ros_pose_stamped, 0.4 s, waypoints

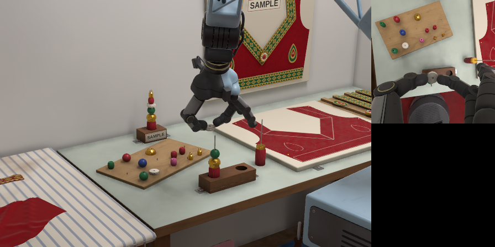R 768 -145 161, 28 -16 -95, -26 -96 9, 18, tips 0 -23 158, 30 107 170, 0 18 160, -30 107 170. Camera -307 873 696, 71 -62 -34, -66 -76 0
pose: {position: {x: 0.7675, y: -0.1447, z: 0.1614}, orientation: {x: 0.979, y: -0.123, z: 0.149, w: 0.064}}
gripper: {position: 0.0178}
thumb: {thumb_x: 0.0000, thumb_y: -0.0230, thumb_z: 0.1582}
index: {index_x: 0.0303, index_y: 0.1072, index_z: 0.1699}
middle: {middle_x: 0.0000, middle_y: 0.0181, middle_z: 0.1605}
ring: {ring_x: -0.0303, ring_y: 0.1070, ring_z: 0.1701}

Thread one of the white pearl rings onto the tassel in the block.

pose: {position: {x: 0.7575, y: -0.1418, z: 0.1621}, orientation: {x: 0.979, y: -0.123, z: 0.149, w: 0.064}}
gripper: {position: 0.0031}
thumb: {thumb_x: 0.0000, thumb_y: -0.0200, thumb_z: 0.1570}
index: {index_x: 0.0303, index_y: 0.1073, index_z: 0.1698}
middle: {middle_x: 0.0000, middle_y: 0.0141, middle_z: 0.1584}
ring: {ring_x: -0.0303, ring_y: 0.1069, ring_z: 0.1702}
